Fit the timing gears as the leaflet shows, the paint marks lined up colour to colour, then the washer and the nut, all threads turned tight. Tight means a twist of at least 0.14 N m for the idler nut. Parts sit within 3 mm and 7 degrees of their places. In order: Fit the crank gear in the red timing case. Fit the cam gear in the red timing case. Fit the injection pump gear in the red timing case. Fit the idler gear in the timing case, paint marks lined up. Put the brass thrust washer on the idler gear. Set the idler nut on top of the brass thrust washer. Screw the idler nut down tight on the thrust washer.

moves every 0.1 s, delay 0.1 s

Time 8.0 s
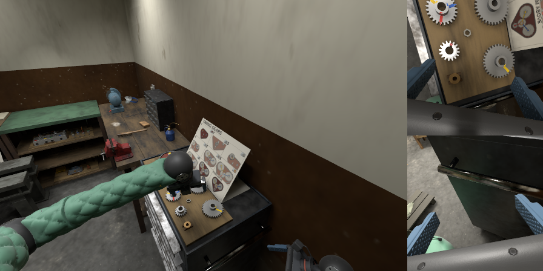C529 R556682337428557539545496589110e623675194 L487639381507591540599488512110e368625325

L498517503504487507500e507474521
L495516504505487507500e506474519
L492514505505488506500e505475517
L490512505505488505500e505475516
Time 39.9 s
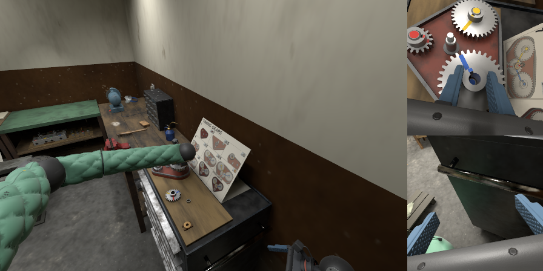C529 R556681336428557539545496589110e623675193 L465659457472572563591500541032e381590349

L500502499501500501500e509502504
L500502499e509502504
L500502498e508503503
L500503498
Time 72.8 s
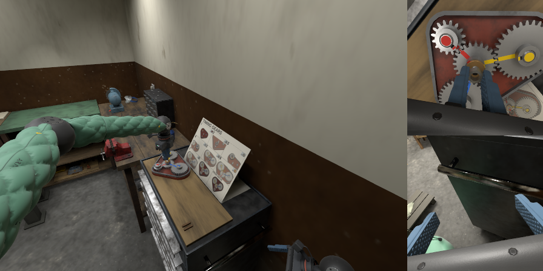C529 R556681336428557539545496589110e623675193 L447660466500600500534500594018e392563358

hold
L499498499500499500500
hold
L500498499
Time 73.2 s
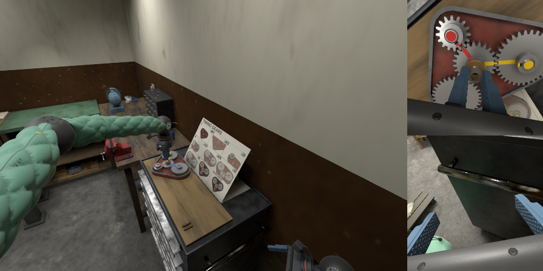C529 R556681336428557539545496589110e623675193 L447660466500600500528500596018e393563358

L501499498
L501501498
L500502499
L500503499e514506505
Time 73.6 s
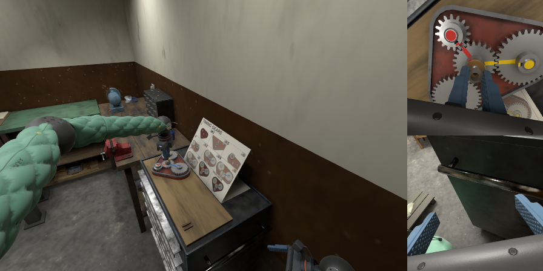C529 R556681336428557539545496589110e623675193 L448660466500600500528500596018e393563358

L500502499e513505504
L500502499
hold
L499501499
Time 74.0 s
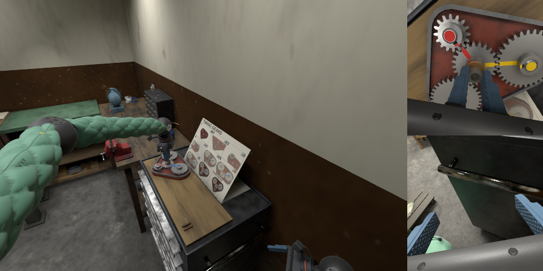C529 R556682336428557539545496589110e623675193 L448663466500600500528500596018e394563358

L500498498
L500498499
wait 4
L500499499500514500500
L500499499500529500500
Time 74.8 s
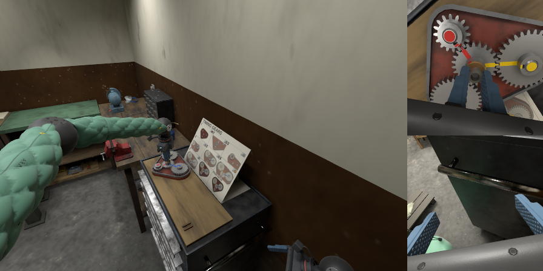C529 R556682336428557539545496589110e623675193 L448663466500600500528500596018e394564359

L500499499501542500500
L499499499501549500500
L499499499500553500500
L499499500500554500500
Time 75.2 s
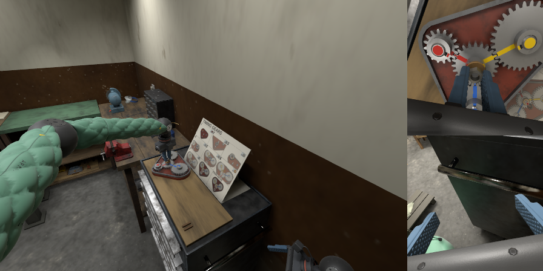C529 R556682336428557539545496589110e623675193 L448663466500600500573500568018e394565358

L500499500500553500500
L500499500500554499500e511507503
L500499500500553499500
L500499500501554500500
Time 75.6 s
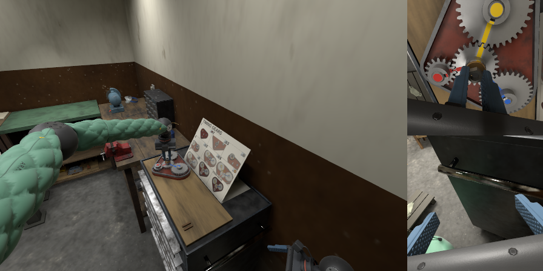C529 R556682336428557539545496589110e623675193 L448663466500600499600500499018e394567358

L500499500501554499500
L500499500501554499500
L500499500501553499500
L500499500500554499500
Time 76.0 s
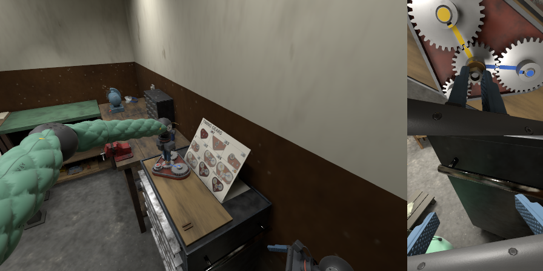C529 R556682336428557539545496589110e623675193 L448663466500600499572500430018e393568358

L500499500500555500500
L500499500501554499500
L500499500501553499500
L500499500500553499500e510505502
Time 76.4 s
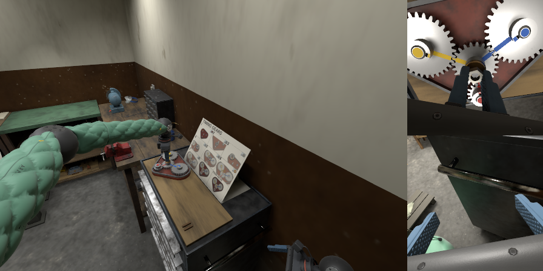C529 R556682336428557539545496589110e623675193 L448663466500600499503499400018e393570358

L500499500500553500500
L500499500500554500500
L500499500500555500500
L500499499500555500500
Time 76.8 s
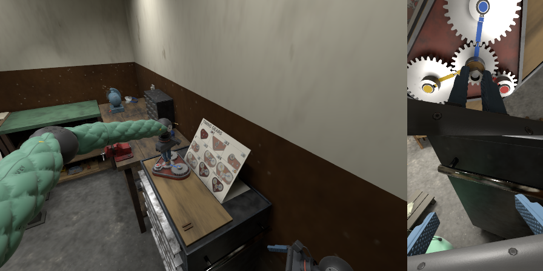C529 R556682336428557539545496589110e623675193 L448663466500600499434499425018e393571358

L500499499500554499500
L500499499500552499500
L500499499501545500500
L500499499501535500500
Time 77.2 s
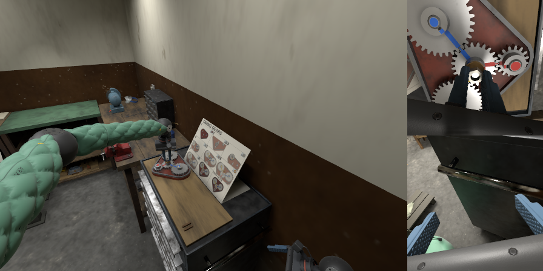C529 R556682336428557539545496589110e623675193 L448663466500600499400500490018e392572357

L500499499500519500500
hold
hold
hold
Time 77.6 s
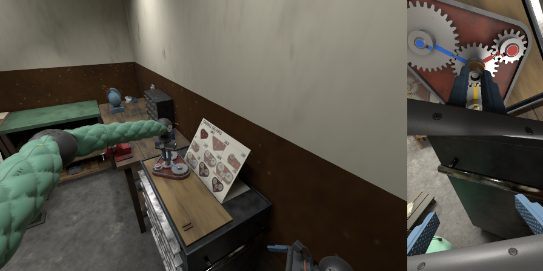C529 R556682336428557539545496589110e623675193 L448663466499600500403500523018e392572357

L500499499500499499511
L499498499500498499500
L499498499500497500500
L499498498501494500500
L500498498501486500500
